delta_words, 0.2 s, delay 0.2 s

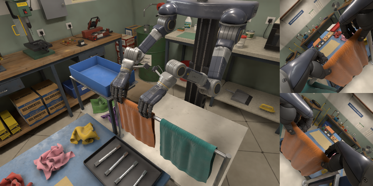R -113 514 661, -9 98 -18, -43 -21 -88, 16, tips 16 29 125, 21 64 126, 4 58 127, -13 55 122, -27 53 110. L 3 515 560, -17 98 -11, 82 20 54, 15, tips 16 -31 125, 21 -63 126, 3 -58 126, -13 -56 123, -28 -56 109. Base. Camera 845, -3 58 81, 100 5 0

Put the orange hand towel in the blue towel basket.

R right 2 up 9 away 2 tipaway 0 close 15t500515496i499491498m500493497r501496498l500500500 L right 2 up 10 away 2 tipaway 0 close 14t500485496i500508498m501506497r501503499l500500500
